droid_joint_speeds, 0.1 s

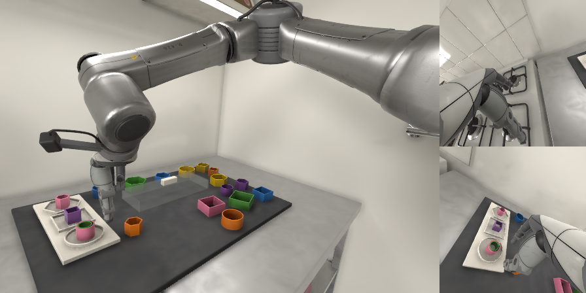R joints 101 71 -107 108 -115 72 -74, 612 -324 79, 1 -1 -100, 75 -66 1, 24, tips 14 22 134, 16 79 136, 7 46 78, -11 44 68. L joints 86 35 -57 105 58 -100 79, 674 1 255, 0 0 -100, -100 0 0, 104, tips 9 10 133, 25 -112 135, 7 -113 135, -11 -113 131. Torso joints 670. Base. Camera 291 8 320, 28 -93 -23, -95 -30 9

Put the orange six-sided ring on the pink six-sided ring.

[-0.05, 0.29, -0.09, 0.19, -0.06, -0.08, 0.06, 0.76, 0.000, 0.000, 0.000, 0.000, 0.000, 0.000, 0.000, 0.000, 0.000, 0.000, 0.000, 0.000, 0.00, 0.00, 0.00, -0.01, 0.00, 0.01, -0.01, 0.00, 0.000, 0.000, 0.000, 0.000, 0.000, 0.000, 0.000, 0.000, 0.000, 0.000, 0.000, 0.000, 0.000, 0.000, 0.000, 0.00]
